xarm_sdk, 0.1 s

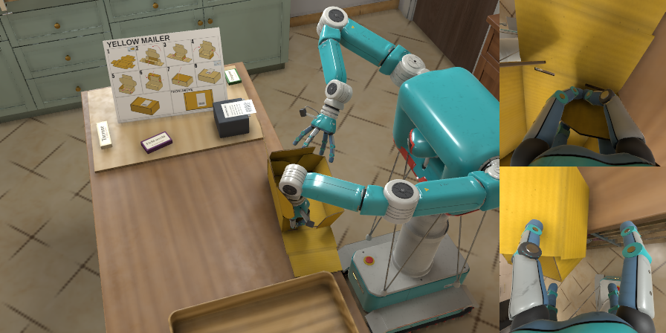R 453 -135 63, 54 43 -73, -63 -37 -68, 126, tips 0 -75 122, 73 0 123, 0 73 123, -73 0 123. L 596 104 23, -11 -3 -99, 58 81 -9, 0, tips 0 6 122, 7 0 123, 0 -8 122, -8 0 122. Base. Camera 986 1001 1329, -18 -66 -73, -96 28 -2
right.set_servo_cartesian([453.0, -135.0, 63.2, -137.0, 4.0, -55.9])
right.set_gripper_position(850)
right.move_thumb(0.0, -75.4, 122.1)
right.move_index(72.6, 0.0, 123.5)
right.move_middle(0.0, 72.6, 123.0)
right.move_ring(-72.8, 0.0, 123.3)
left.set_servo_cartesian([595.8, 104.1, 22.8, -175.0, -4.1, 144.2])
left.set_gripper_position(2)
left.move_thumb(0.0, 5.8, 121.8)
left.move_index(6.7, 0.0, 123.0)
left.move_middle(0.0, -7.9, 121.9)
left.move_ring(-7.6, 0.0, 121.9)
base.move(0.0, 0.0, 0.0)

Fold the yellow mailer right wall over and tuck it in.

right.set_servo_cartesian([455.7, -130.6, 54.8, -137.6, 3.9, -55.7])
right.set_gripper_position(812)
right.move_thumb(0.0, -70.8, 123.8)
right.move_index(72.5, 0.0, 123.5)
right.move_middle(0.0, 72.5, 123.1)
right.move_ring(-72.7, 0.0, 123.4)
left.set_servo_cartesian([593.9, 104.8, 9.4, -173.8, -5.7, 143.8])
left.set_gripper_position(0)
left.move_thumb(0.0, -21.7, 98.8)
left.move_index(-31.4, -1.0, 83.0)
left.move_middle(0.0, 26.9, 86.2)
left.move_ring(29.9, 0.0, 84.8)
